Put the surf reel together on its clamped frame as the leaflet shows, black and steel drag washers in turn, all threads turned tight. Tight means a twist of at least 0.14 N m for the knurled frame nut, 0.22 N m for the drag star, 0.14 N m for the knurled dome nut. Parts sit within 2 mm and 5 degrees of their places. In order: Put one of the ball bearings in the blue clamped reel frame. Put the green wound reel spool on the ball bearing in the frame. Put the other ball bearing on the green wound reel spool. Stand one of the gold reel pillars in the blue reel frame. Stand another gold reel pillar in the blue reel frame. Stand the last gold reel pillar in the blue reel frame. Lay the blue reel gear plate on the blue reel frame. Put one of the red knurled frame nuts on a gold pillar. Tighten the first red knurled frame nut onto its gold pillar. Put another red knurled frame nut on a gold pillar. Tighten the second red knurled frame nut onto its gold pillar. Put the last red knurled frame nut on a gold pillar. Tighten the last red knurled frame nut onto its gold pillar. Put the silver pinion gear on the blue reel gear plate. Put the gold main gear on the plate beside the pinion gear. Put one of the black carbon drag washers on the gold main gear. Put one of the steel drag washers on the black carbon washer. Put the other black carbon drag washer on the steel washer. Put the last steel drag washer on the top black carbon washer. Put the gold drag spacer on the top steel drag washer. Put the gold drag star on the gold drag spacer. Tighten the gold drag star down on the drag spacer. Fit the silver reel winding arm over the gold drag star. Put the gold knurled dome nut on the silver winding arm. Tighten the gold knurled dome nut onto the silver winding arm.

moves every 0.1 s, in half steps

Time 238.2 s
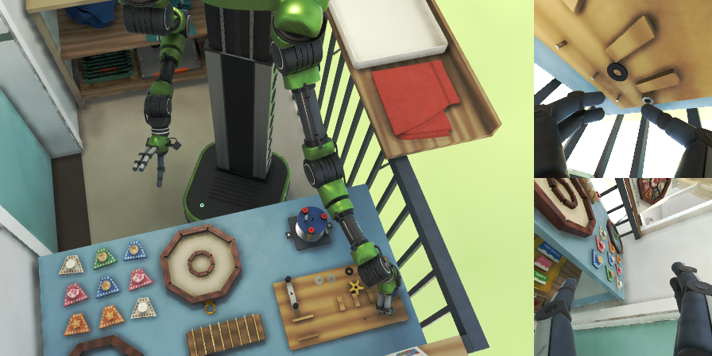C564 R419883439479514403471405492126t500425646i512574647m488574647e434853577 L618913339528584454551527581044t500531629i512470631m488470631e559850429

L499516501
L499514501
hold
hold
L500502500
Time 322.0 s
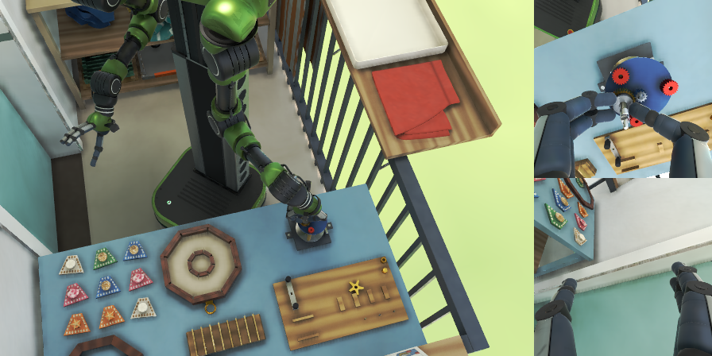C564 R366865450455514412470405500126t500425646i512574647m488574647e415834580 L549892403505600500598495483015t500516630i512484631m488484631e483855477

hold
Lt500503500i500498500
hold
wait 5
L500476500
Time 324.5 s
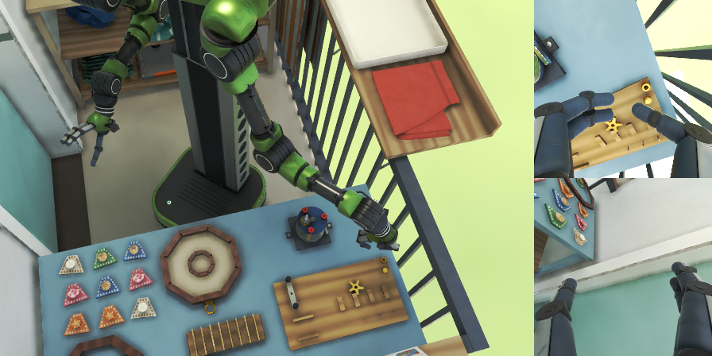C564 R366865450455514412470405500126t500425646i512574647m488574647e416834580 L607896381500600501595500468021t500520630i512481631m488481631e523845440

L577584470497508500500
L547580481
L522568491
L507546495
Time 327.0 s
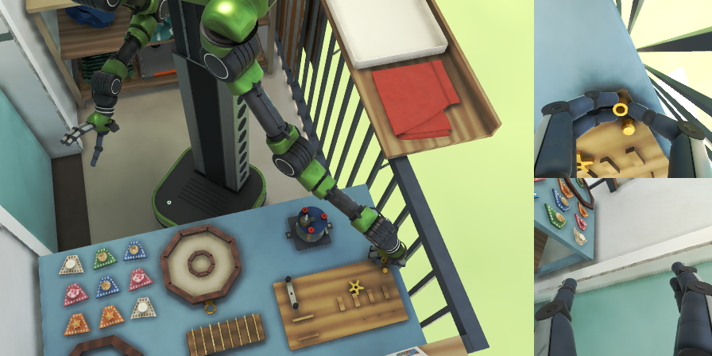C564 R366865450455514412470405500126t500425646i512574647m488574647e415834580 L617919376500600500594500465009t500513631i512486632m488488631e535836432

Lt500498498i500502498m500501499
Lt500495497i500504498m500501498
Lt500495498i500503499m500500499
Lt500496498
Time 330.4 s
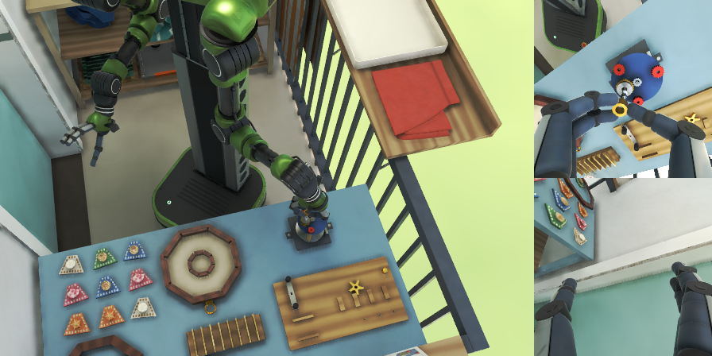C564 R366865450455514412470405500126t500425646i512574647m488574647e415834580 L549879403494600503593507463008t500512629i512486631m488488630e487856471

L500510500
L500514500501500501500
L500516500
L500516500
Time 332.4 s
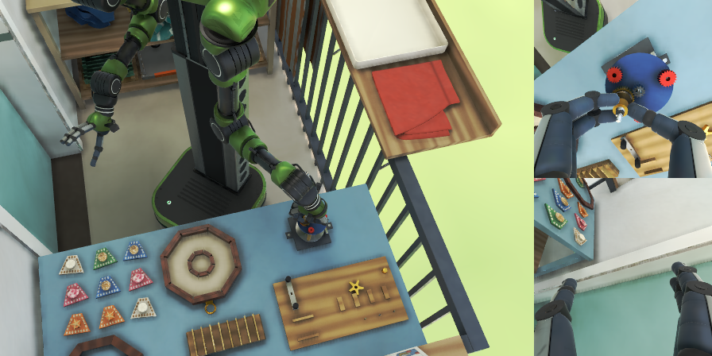C564 R366865450455514412470405500126t500425646i512574647m488574647e415834580 L549891403492600505593509463008t500513629i512487630m488488630e485856472

hold
hold
hold
Lt500498500i500502499m500501499
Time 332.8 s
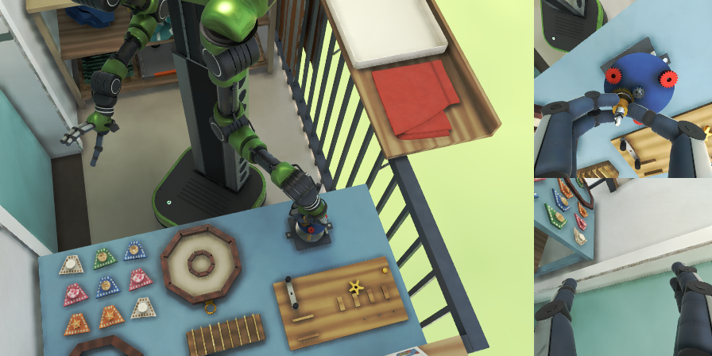C564 R366865450455514412470405500126t500425646i512574647m488574647e415834580 L549892403493600505593509463008t500512629i512487630m488488630e485856472

Lt500499500i500501500m500501500
Lt500501500i500499500m500499500
Lt500503500i500497500m500497500
Lt500505500i500496500m500496500
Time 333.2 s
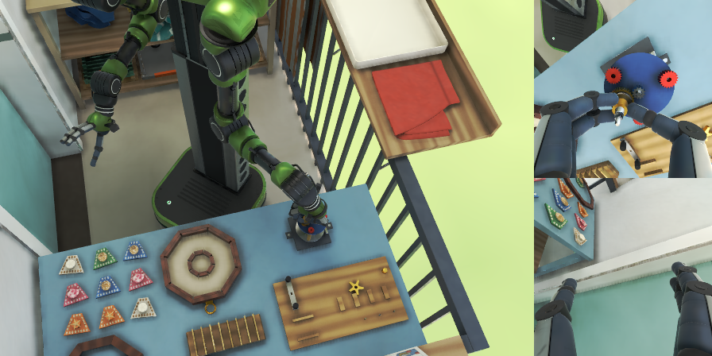C564 R366865450455514412470405500126t500425646i512574647m488574647e415834580 L549892403493600505593509463010t500513628i512486631m488487630e485856472

Li500496500m500496500
Lt500504501i500498500
Lm500498500
hold
Lt500501500
hold
Lt500501500
hold
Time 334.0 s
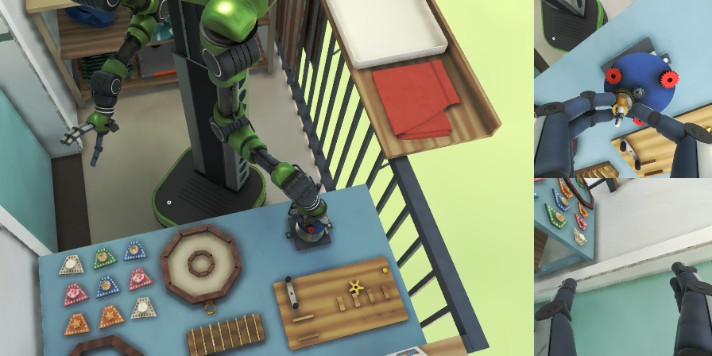C564 R366865450455514412470405500126t500425646i512574647m488574647e415834580 L549892403493600505593509463020t500519629i512482631m488482630e485856472

hold
L500474500t500504500i500496500m500496500
L501446499
L511416488500504500500m500496500
L523410472501506499500i500498500
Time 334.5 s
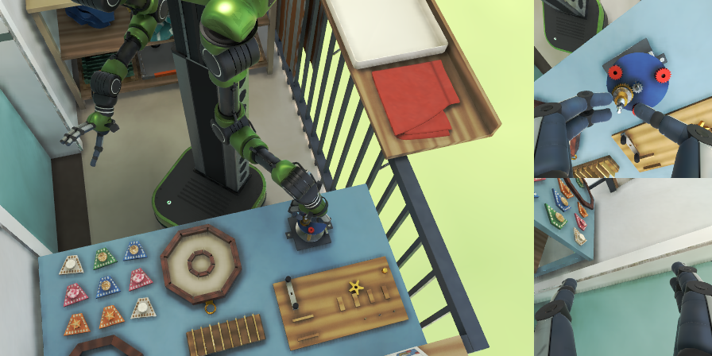C564 R366865450455514412470405500126t500425646i512574647m488574647e415834580 L549885403493600505592509463026t500523629i512479631m488479630e487856470

L545444446500510497500
L565492424498512496500
L577532408497514497500
L582554402497514497500
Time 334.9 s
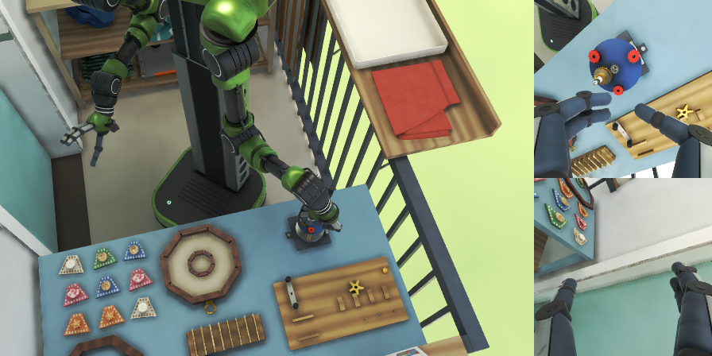C564 R366865450455514412470405500126t500425646i512574647m488574647e415834580 L558880392495600505590507458028t500523629i512478631m488478630e495855460

L584564400496514496500
L584568403496514496500
L584570403494514495500
L582570402494514495500
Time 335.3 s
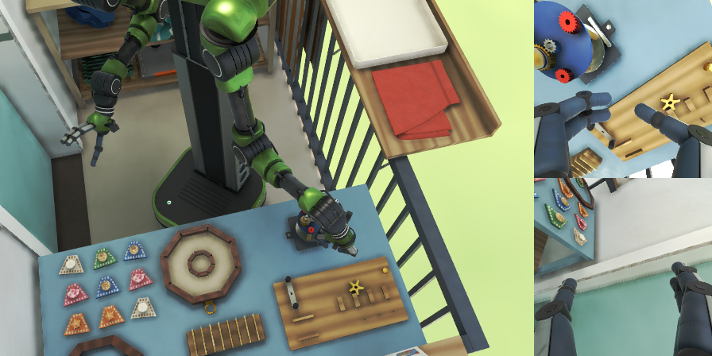C564 R366865450455514412470405500126t500425646i512574647m488574647e416834580 L571890377496600504587506451028t500523629i512478631m488478630e505853448

L584572400494514495500
L582572402494514495500
L578574406494514495500
L570574418494512495500
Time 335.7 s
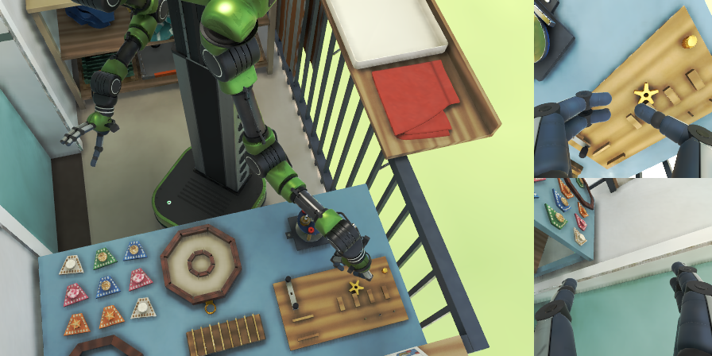C564 R366865450455514412470405500126t500425646i512574647m488574647e416834580 L584901361498600503583503444028t500523629i512478631m488478630e516847436

L549568441496510496500
L527560468
L511544488
L503528497
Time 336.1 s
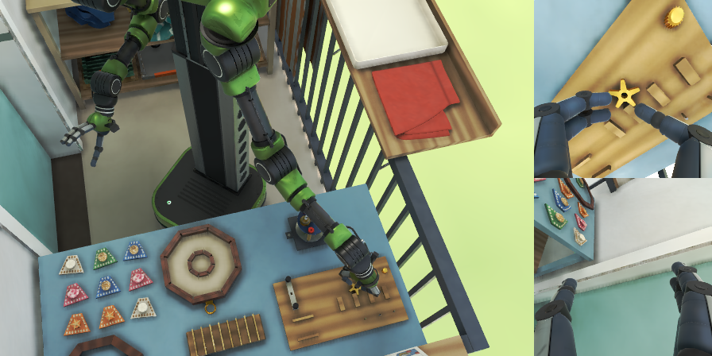C564 R366865450455514412470405500126t500425646i512574647m488574647e415834580 L591911354500600502580501440028t500523629i512478631m488478630e522841428

L500514500
L500508500
hold
hold
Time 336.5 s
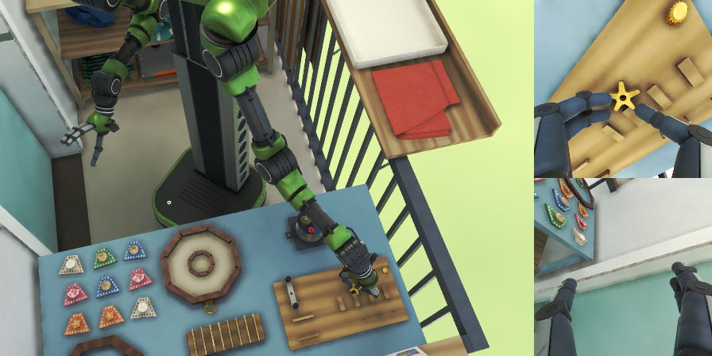C564 R366865450455514412470405500126t500425646i512574647m488574647e415834580 L591913354500600501580501440028t500523629i512478631m488478630e522841428

hold
hold
L500514500497500500500
L500526500497502500500
L501532501
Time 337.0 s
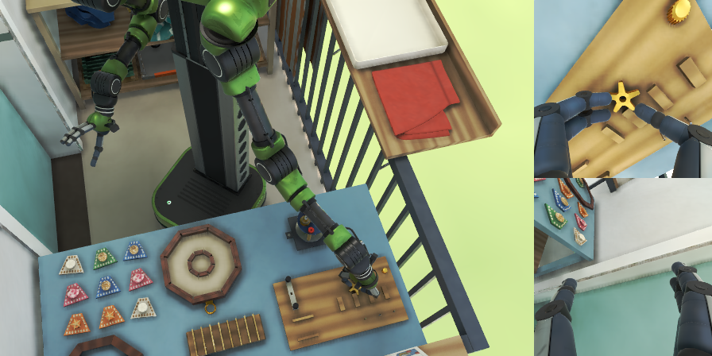C564 R366865450455514412470405500126t500425646i512574647m488574647e415834580 L591914353500600500580500440028t500523629i512478631m488478630e522841428

L501528501
L499518501
L499510501
hold
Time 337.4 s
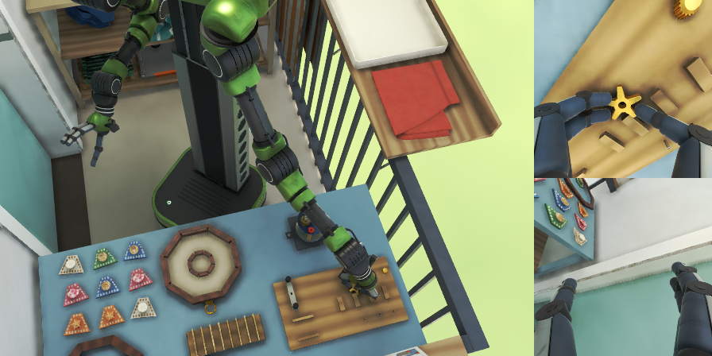C564 R366865450455514412470405500126t500425646i512574647m488574647e415834580 L591918353500600500580500440028t500523629i512478631m488478630e523840428

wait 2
Lt500495500i500505500m500505500
hold
Li500505500
Lt500495500i500505500m500505500
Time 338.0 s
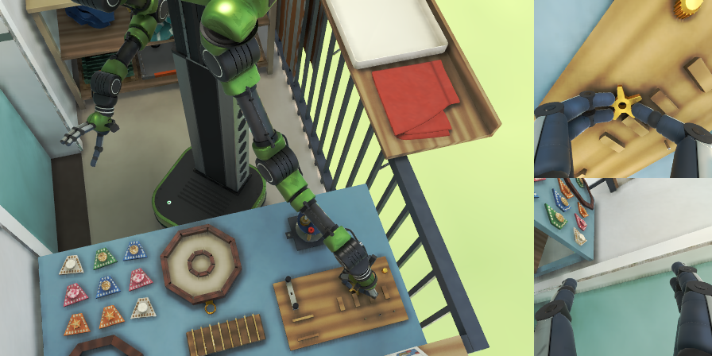C564 R366865450455514412470405500126t500425646i512574647m488574647e415834580 L591918353500600500580500440019t500519629i512482631m488482630e523840428

Lt500495500i500505500m500505500
Li500505500m500505500
Lt500501500i500502500m500502500
Lt500498498i500502498m500502498
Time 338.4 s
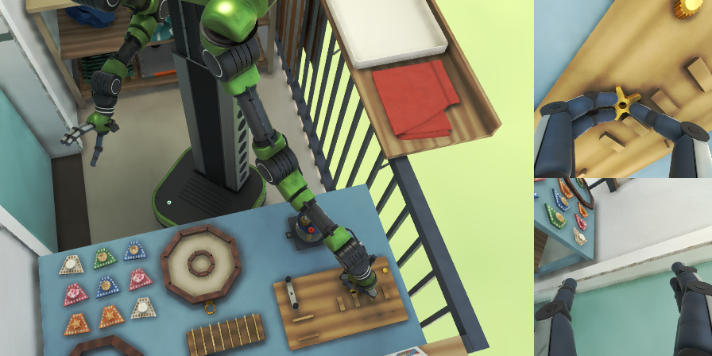C564 R366865450455514412470405500126t500425646i512574647m488574647e415834580 L591918354500600500580500440014t500517630i512486631m488485631e523840428

Lt500495496i500504497m500503497
Lt500492495i500505497m500504497
Lt500492496
Lt500494497i500504498m500504498
Lt500495498m500503499
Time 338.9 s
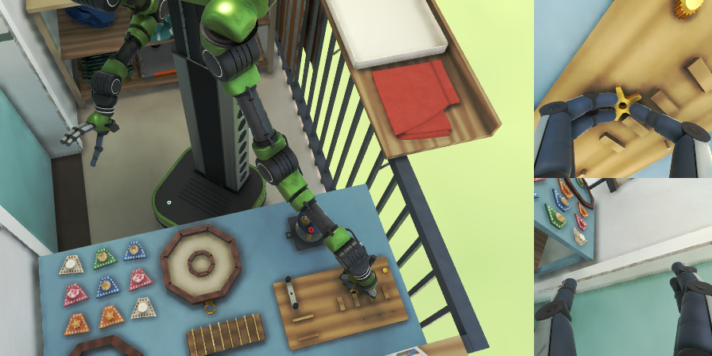C564 R366865450455514412470405500126t500425646i512574647m488574647e415834580 L591918353500600500580500440014t500516629i512485631m488485630e523840428

hold
hold
L499482501
L496462504500496500500
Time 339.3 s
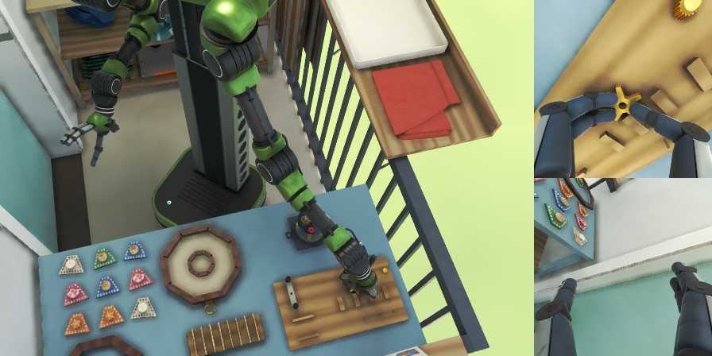C564 R366865450455514412470405500126t500425646i512574647m488574647e415834580 L591916353500600500580500440014t500516629i512485631m488485630e523840428

L480442525500484500500
L459432547500468500500
L442426569500454500500
L430424582500446500500t500494497m500504498
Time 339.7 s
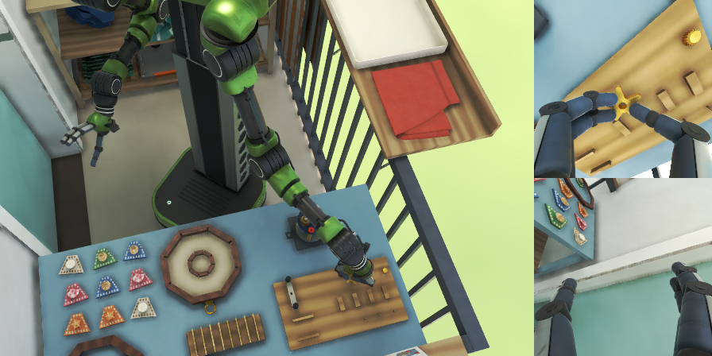C564 R366865450455514412470405500126t500425646i512574647m488574647e415834580 L584904362500600499590499457014t500516629i512485631m488485630e513848437

L423426589500442500500t500493496i500505498m500505498
L422428594500440500500
L420428595501440501500
L420428595501440501500
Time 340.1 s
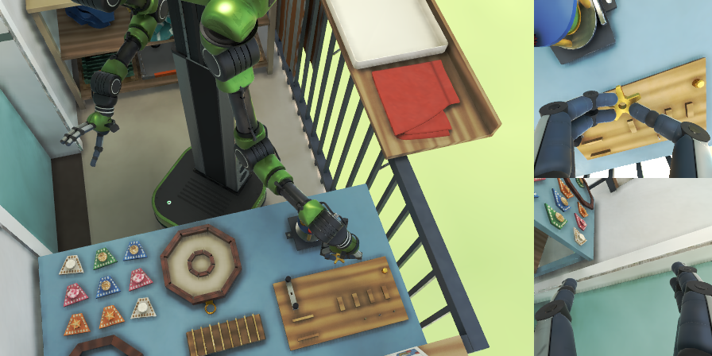C564 R366865450455514412470405500126t500425646i512574647m488574647e415834580 L573894375501600499599499484014t500516629i512485631m488485631e506852445

L420430595501440501500
L419430594501440501500
L419432594501440501500
L419434594501440501500
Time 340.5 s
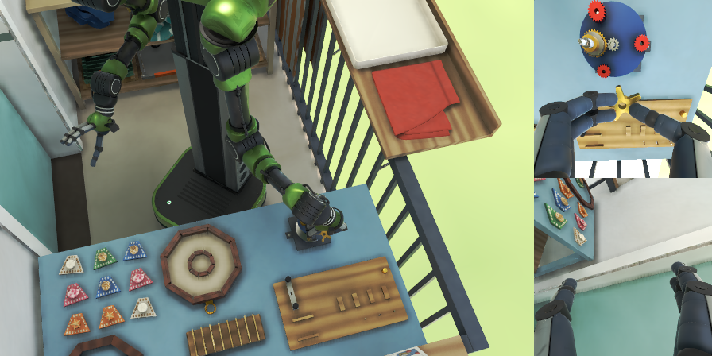C564 R366865450455514412470405500126t500425646i512574647m488574647e415834580 L559881391501600499598499520014t500516629i512485631m488485631e496855456

L420440592501442501500
L426450586501448501500
L446478564503462503500
L466506540503476503500
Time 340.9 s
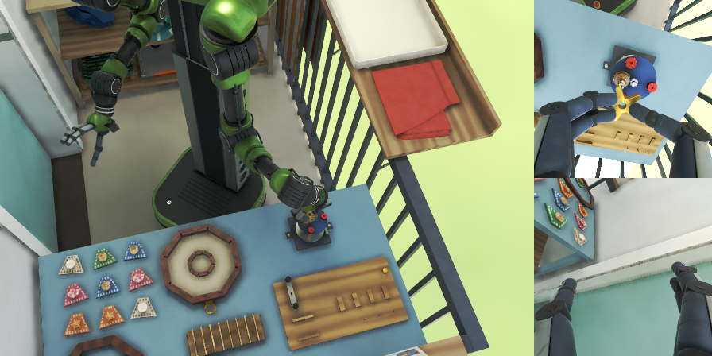C564 R366865450455514412470405500126t500425646i512574647m488574647e415834580 L550876402501600499591499541014t500516629i512485631m488485631e493856462

L485520519
L495518506
hold
L499506501
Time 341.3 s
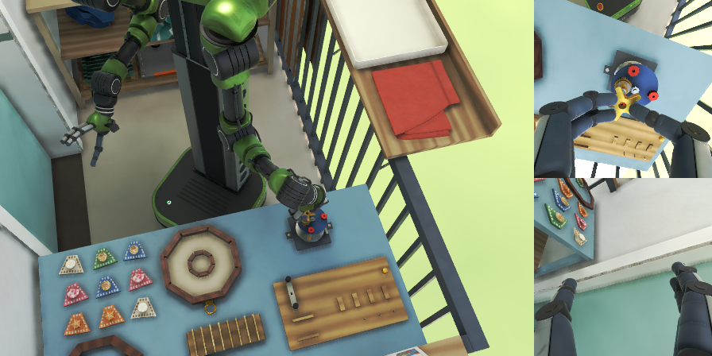C564 R366865450455514412470405500126t500425646i512574647m488574647e415834580 L549878403500600500590500544014t500516629i512485631m488485631e491856464

hold
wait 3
L500508500
L500512500
L499516501
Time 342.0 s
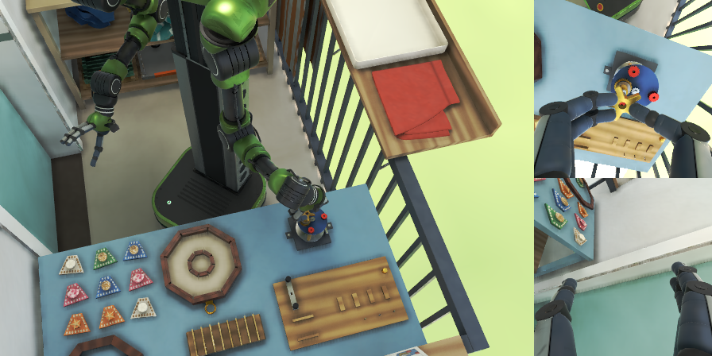C564 R366865450455514412470405500126t500425646i512574647m488574647e415834580 L549879403500600500590500544014t500516629i512485631m488485631e491856464

L499516501
L500516503
L501516501
L501518501
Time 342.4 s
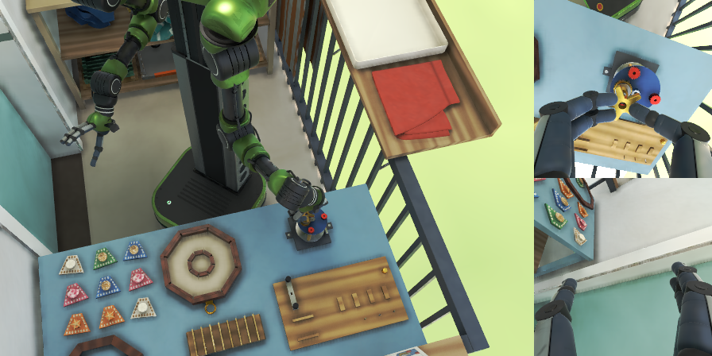C564 R366865450455514412470405500126t500425646i512574647m488574647e415834580 L549881404500600500590500544014t500516629i512485631m488485631e491856465

L500518500
L500518500
L500516500
L500516500
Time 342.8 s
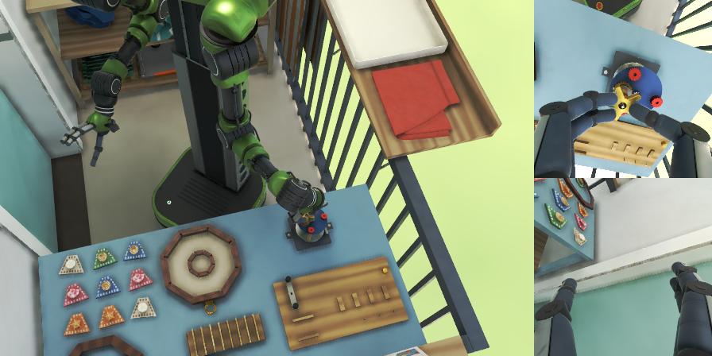C564 R366865450455514412470405500126t500425646i512574647m488574647e415834580 L549884404500600500590500544014t500516629i512485631m488485631e490856465

L500516500
L500516500
hold
L499508501
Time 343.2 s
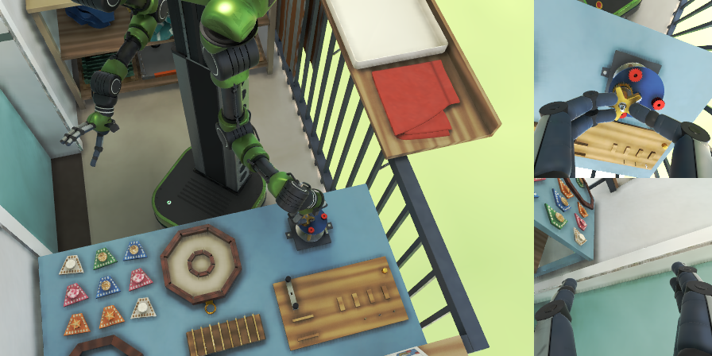C564 R366865450455514412470405500126t500425646i512574647m488574647e415834580 L549886403500600500590500544014t500516629i512485631m488485631e490856466

L499506501
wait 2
L500508503t500495498i500504498m500504498
L503510503501500501500t500499499i500501499m500501499
Lt500501500i500499500m500499500
Lt500503500i500498500m500498500
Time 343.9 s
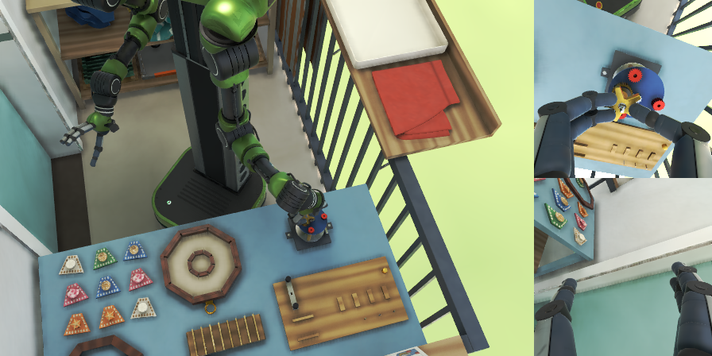C564 R366865450455514412470405500126t500425646i512574647m488574647e415834580 L549886404500600500590500544015t500516628i512484631m488484630e490856466

L501510501t500505500i500496500m500496500
L499510501t500506500i500495500m500495500
L496508499t500515501i500485500m500486500
L494506497t500521509i500476508m500475508
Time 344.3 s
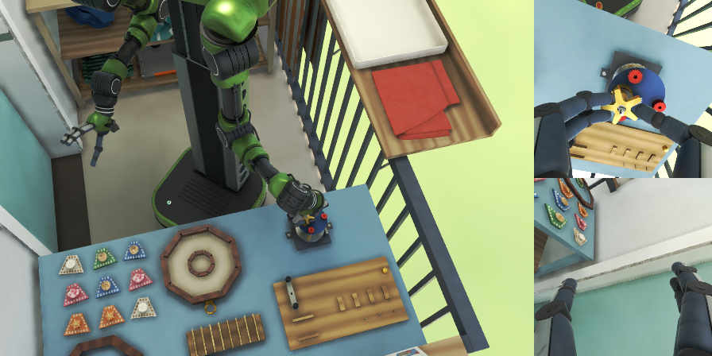C564 R366865450455514412470405500126t500425646i512574647m488574647e415834580 L549887404500600501590500544034t500526629i512475631m488475631e490856466

L491504498t500515509i500484508
L491504498t500510508i500490508m500488508
L491504498i500498503m500499503
L493502496
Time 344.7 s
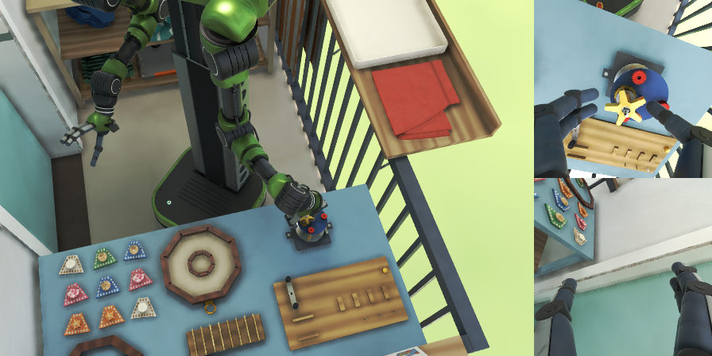C564 R366865450455514412470405500126t500425646i512574647m488574647e415834580 L548888403500600500590500544063t500540639i512461640m488459640e490856466

L493502496
L491500495
L491500495
L493498493
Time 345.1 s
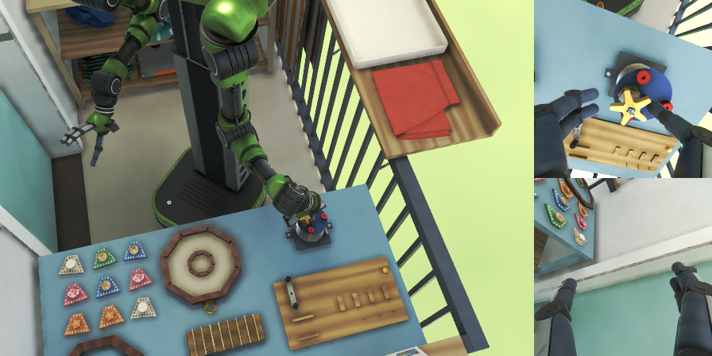C564 R366865450455514412470405500126t500425646i512574647m488574647e415834580 L546888402500600500590500544062t500540639i512461640m488461640e490856466

L492496479
L491494462
L481496453
L471498452
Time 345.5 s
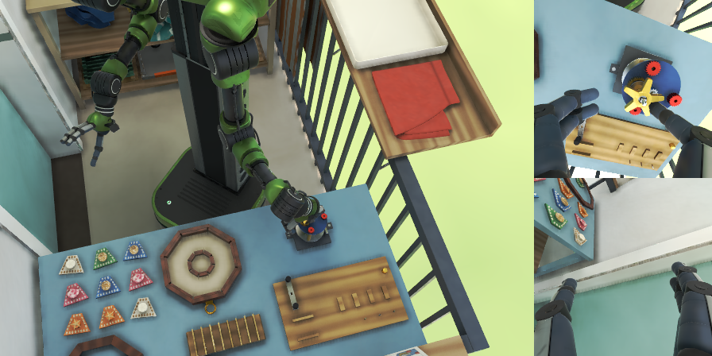C564 R366865450455514412470405500126t500425646i512574647m488574647e415834580 L545887397500600501590500544064t500542639i512461640m488461640e491856463

L459500465
L450502481
L446504505t500496499
L447504525
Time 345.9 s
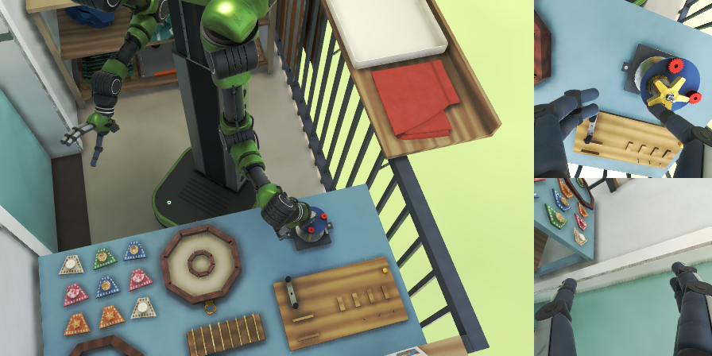C564 R366865450455514412470405500126t500425646i512574647m488574647e415834580 L538886394500600500590499543063t500541639i512461640m488461640e491856462

L462504544t500496499
L478502553t500498500
L501502555
L520504552
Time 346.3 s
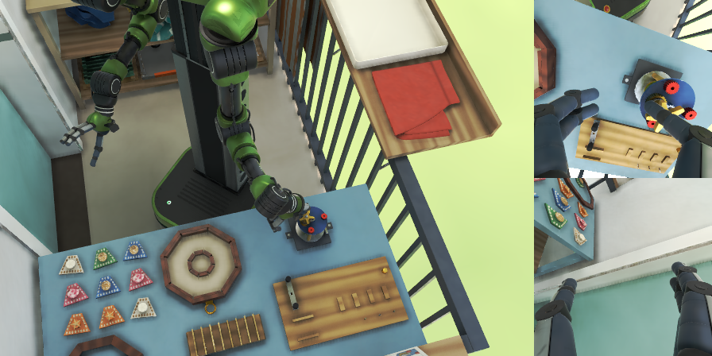C564 R366865450455514412470405500126t500425646i512574647m488574647e415834580 L534886401500600500590500544059t500537638i512461640m488461640e489856469

L537504540t500502501
L548504522t500503501
L552504502t500504501
L552504482
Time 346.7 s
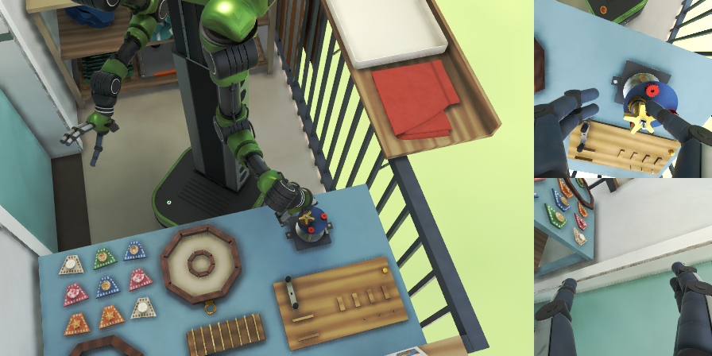C564 R366865450455514412470405500126t500425646i512574647m488574647e415834580 L541887405500600500590500544061t500538639i512461640m488461640e488856470

L540502463t500504500
L524502451t500503500
L504502446
L484502450
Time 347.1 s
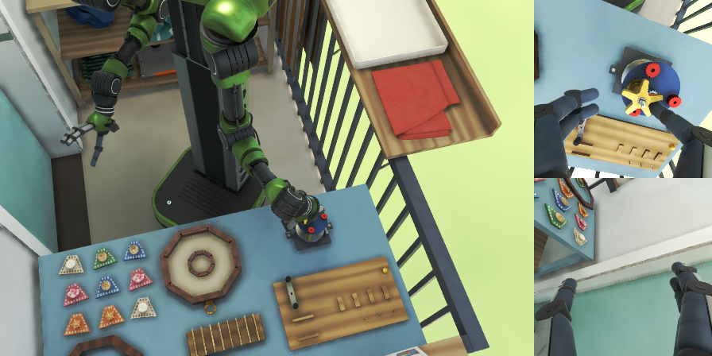C564 R366865450455514412470405500126t500425646i512574647m488574647e415834580 L545887398500600501590500544065t500543639i512461640m488461640e491856464

L465502462
L455502475t500498500
L461502486t500497500
Lt500495500
